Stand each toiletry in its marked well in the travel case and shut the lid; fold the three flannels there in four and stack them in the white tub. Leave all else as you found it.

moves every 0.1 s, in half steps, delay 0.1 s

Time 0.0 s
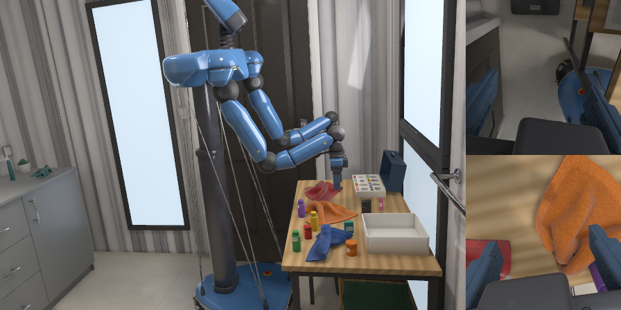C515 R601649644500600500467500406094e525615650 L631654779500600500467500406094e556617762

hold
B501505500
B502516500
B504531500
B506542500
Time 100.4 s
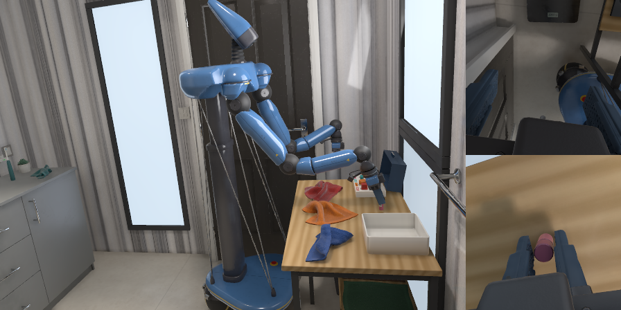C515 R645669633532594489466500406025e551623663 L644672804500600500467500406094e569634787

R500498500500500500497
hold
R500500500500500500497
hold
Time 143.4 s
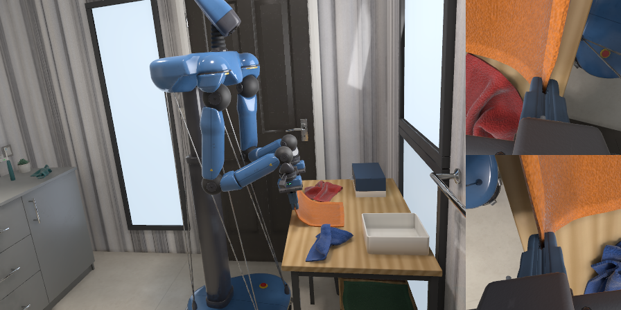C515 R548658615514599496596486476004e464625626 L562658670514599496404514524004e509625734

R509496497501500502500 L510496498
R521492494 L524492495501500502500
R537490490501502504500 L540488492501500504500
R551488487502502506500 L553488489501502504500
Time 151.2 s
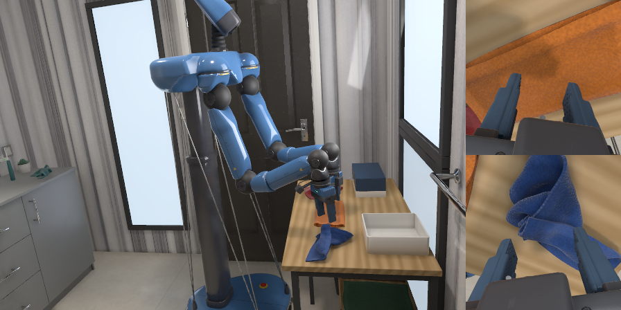C515 R570654574511599502531498405063e499623612 L590662628503600505426505433048e541614689

R484498474503528490503 L476508453503464497500
R484500474503528490500 L476508453503464497500
R485500476501526491500 L476508452501466497500
R487500477502524493500 L477512455501468497500
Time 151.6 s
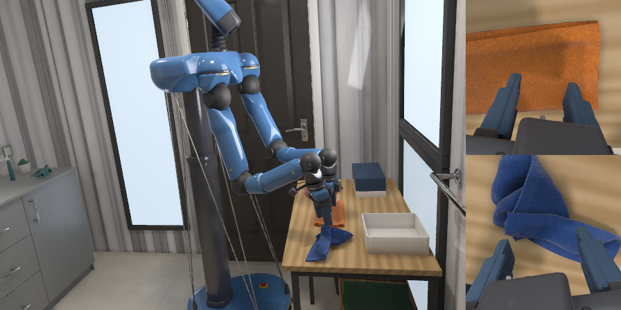C515 R567654568519598501509499400069e495624612 L585665618503600508447508415048e541610682

R489498481502522493500 L482516462503470497500
R493498488500514496500 L485522471503476497500
R495500493501506497500 L490528478504482499500
L494526485502488499500
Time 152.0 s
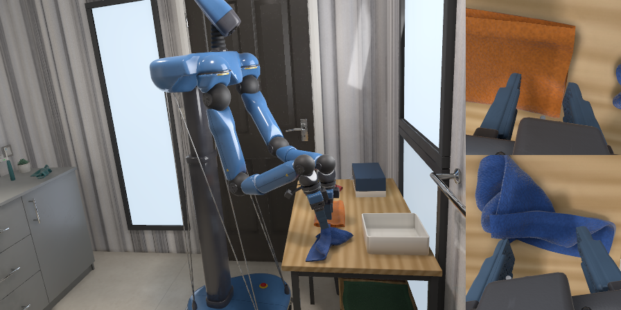C515 R564654564524597498493500400069e492624613 L580668609504599511468512406048e541604674

L497516493500492500500
L499508498
L499502498500500500500
hold
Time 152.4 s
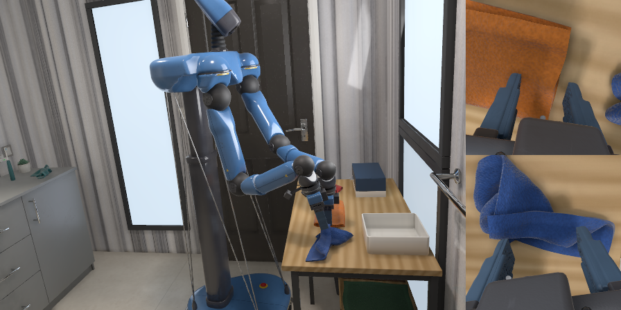C515 R564654564524597499493500400069e492624613 L580673607503599512474513404048e542601670

hold
L501504502
L501512502
L501514502
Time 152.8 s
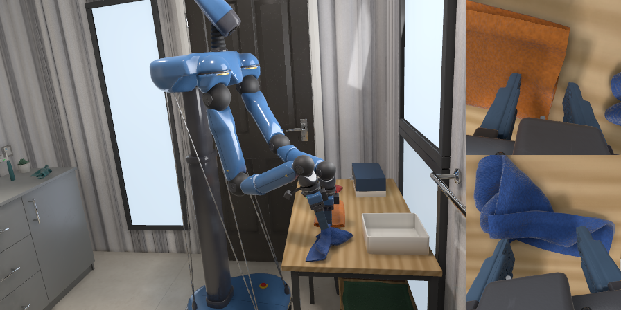C515 R564654564524597498493500400069e492624613 L579673607503599513474513404048e542601670

L501514502
L501512502
L500506500
L500502500
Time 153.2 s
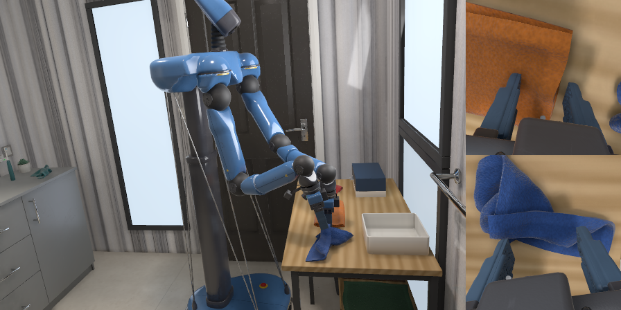C515 R564654564524597498493500400069e492624613 L580676607503599513474513404048e543601670

hold
hold
L501500502502500499496
L501500504502500499493
L500500506502500499500
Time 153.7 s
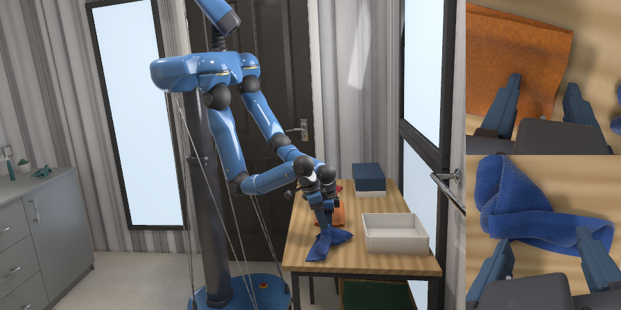C515 R564654564524597498493500400069e492624613 L580677607503599514474514404048e543600669

L500500506504500499500
L502500506504500499493
L502500506
L502500506504500499495
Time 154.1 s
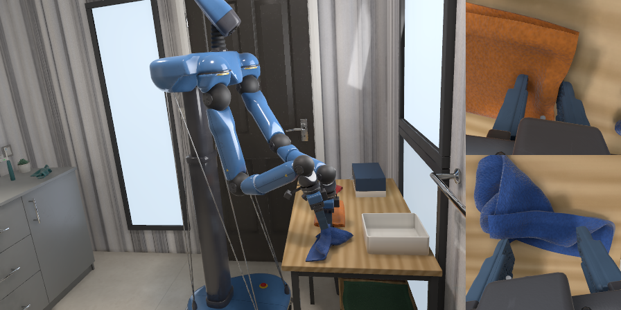C515 R564654564524597498493500400069e492624613 L580677609504599516474516405034e543600669

L500500506
L500500504502500499495
L502500506504500499500
L502498506504500499496
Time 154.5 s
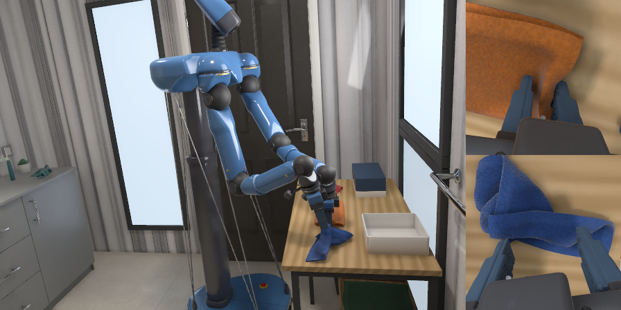C515 R564654564524597498493500400069e492624613 L580677610505598518475519405024e543600669

L500500506504500500493
L500500506502500499493
L502498506500500500500
L501500504500500500495
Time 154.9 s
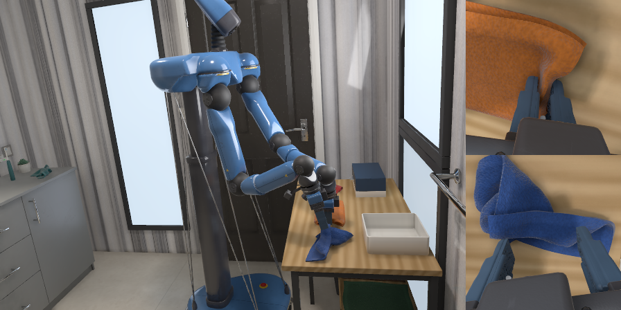C515 R564654564524597498493500400069e492624613 L581676611506598520475521406014e543600669

hold
L501502502500500500497
hold
hold
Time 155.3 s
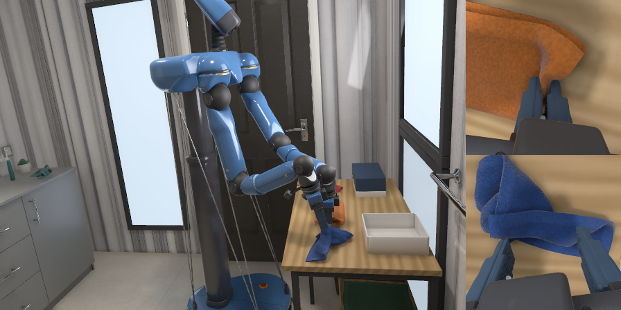C515 R564654564524597498493500400069e492624613 L581676612506598520475521406008e543600669

L501496502498500501500
L502488506494500502497
L502478510493500503500
L503468514488500502500
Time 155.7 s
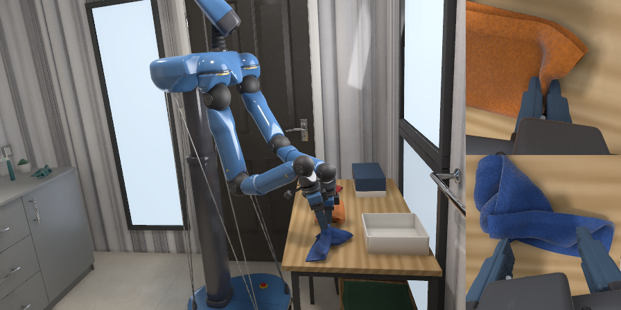C515 R564654564524597499493500400069e492624613 L581674612505598518475518405008e542602671

L505464519484500504500
L506462528484500504500
L507462531482500504500
L508462533481500505500
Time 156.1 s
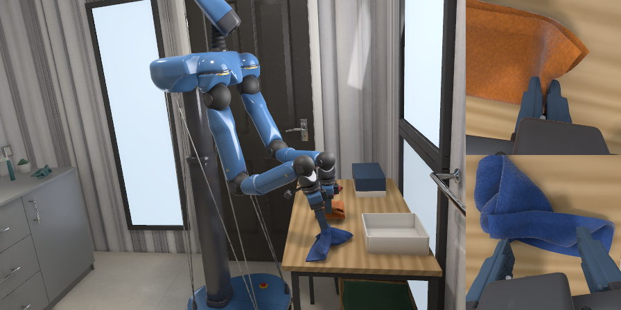C515 R564654564524597499493500400069e492624613 L582666617502600507474507404008e541610681

L510466537479500506500
L511472541479500506500
L513478546479500506500
L514482548479500506500
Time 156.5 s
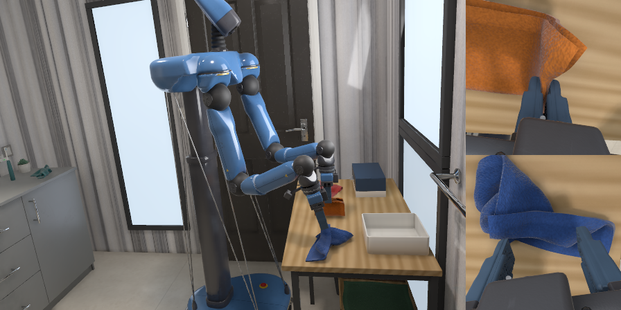C515 R564654564524597499493500400069e492624613 L585659626498599490474490404008e539616693

L512490549479500508500
L512498549479500508500
L514508548479500506500
L513512546481500505500
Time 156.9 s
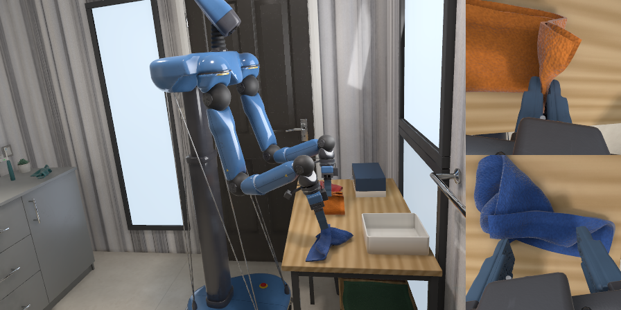C515 R564654564524597499493500400069e492624613 L588657637493596474475473407008e536621704

L508512538484500504500
L505508526488500502500
hold
L501500502
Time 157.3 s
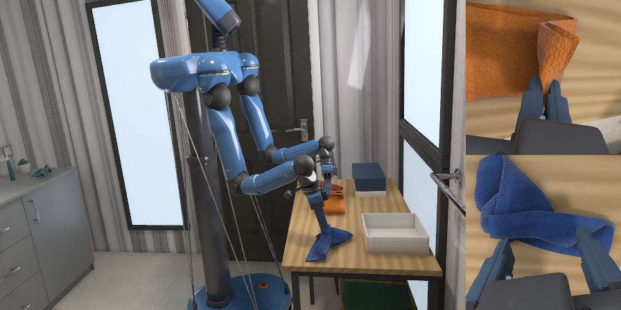C515 R564654564524597498493500400069e492624613 L590659645490593464476463410008e533623712

hold
hold
hold
L502504506494500502500
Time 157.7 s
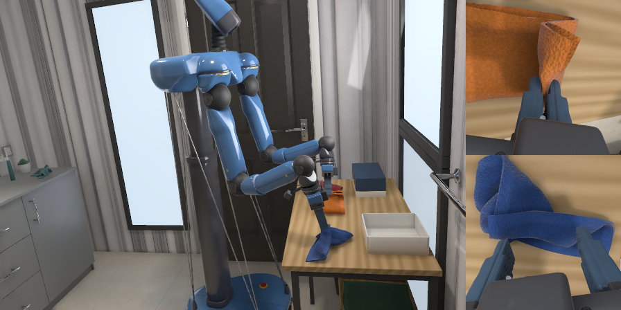C515 R564654564524597499493500400069e492624613 L590659644490593464476463410008e533623712

L503510514490500502500
L506518521484500504500
L508522527481500505500
L507524530481500505500
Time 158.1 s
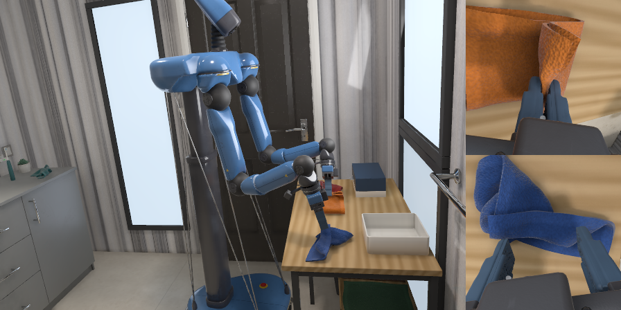C515 R564654564524597499493500400069e492624613 L591662648488589456476455414008e531624715

L506522528481500505500
L505520524482500504500
L506518521484500504500
L505518519486498503500
